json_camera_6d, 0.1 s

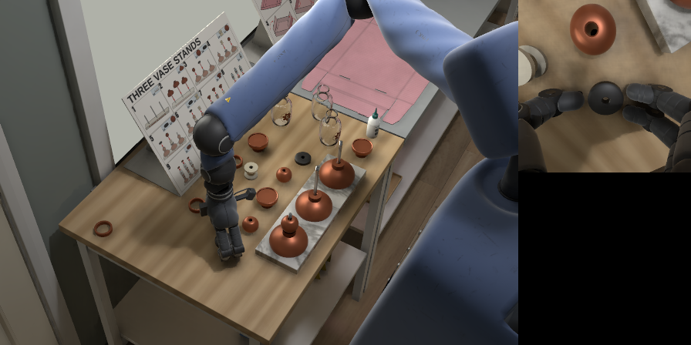R -87 167 1729, 0 68 74, 34 69 -64, 48, tips 0 -36 159, 15 35 160, -15 34 160. Base. Camera 1399, 1 -67 -74
{"arm": {"position": [-0.087, 0.167, 1.729], "rotation": [0.942, -0.251, 0.224, 0.337, 0.692, -0.638], "gripper": 0.048, "thumb": [0.000, -0.036, 0.159], "index": [0.015, 0.035, 0.160], "middle": [-0.015, 0.034, 0.160]}, "base": [0.000, 0.000, 0.000]}

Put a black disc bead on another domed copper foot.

{"arm": {"position": [-0.087, 0.166, 1.729], "rotation": [0.942, -0.251, 0.224, 0.337, 0.692, -0.639], "gripper": 0.040, "thumb": [0.000, -0.032, 0.159], "index": [0.015, 0.030, 0.160], "middle": [-0.015, 0.030, 0.160]}, "base": [0.000, 0.000, 0.000]}
